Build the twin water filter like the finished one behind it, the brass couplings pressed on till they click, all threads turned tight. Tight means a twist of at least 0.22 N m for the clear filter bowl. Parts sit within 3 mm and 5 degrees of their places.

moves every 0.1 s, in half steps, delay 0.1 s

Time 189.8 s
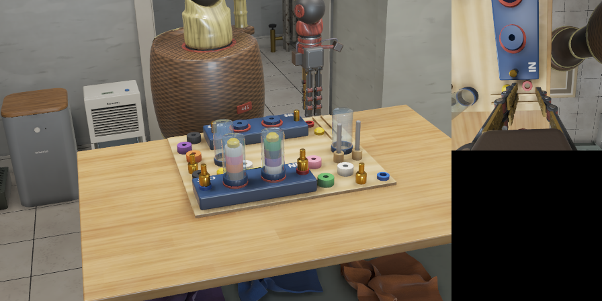C526 R552675680500600500477500597041e520521729

R504542499
R504522499
hold
R502502500
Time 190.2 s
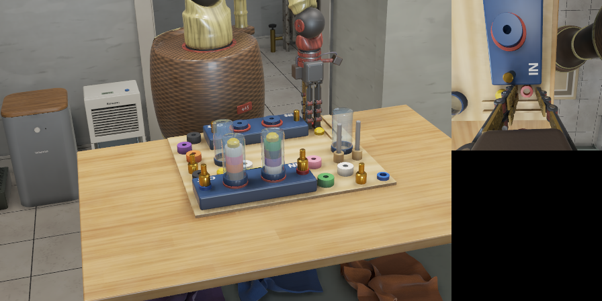C526 R552684680500600500476500597041e523526725

hold
R504504499500500500484
hold
hold
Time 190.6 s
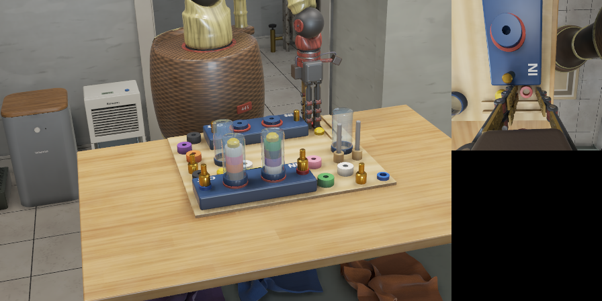C526 R551684680500600500476500597041e523526725

R502502500
hold
hold
hold
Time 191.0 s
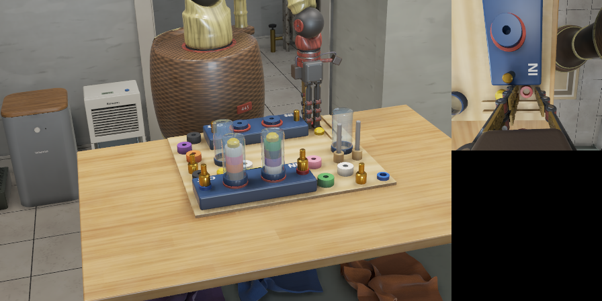C526 R551684680500600500476500597034e523526725

hold
hold
hold
R502464499
R501426496500498500500
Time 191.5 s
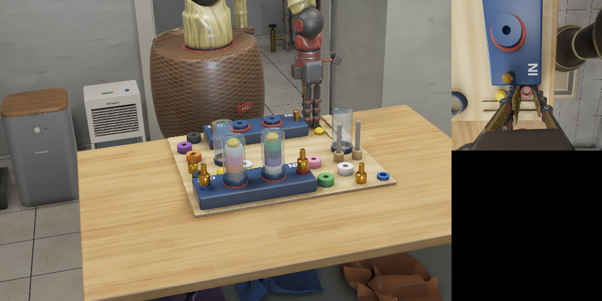C526 R551683680500600500476500597027e523526725

R493410488500488500500
R478424482501478502500
R468452470501472502500
R464478461501474502500
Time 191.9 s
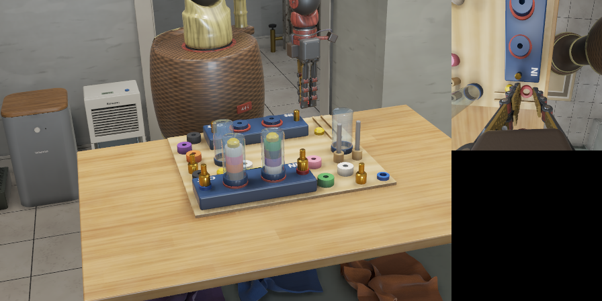C526 R548666677500600499466501594027e516517732

R469500466501484502500
R479506476
R490506489
hold
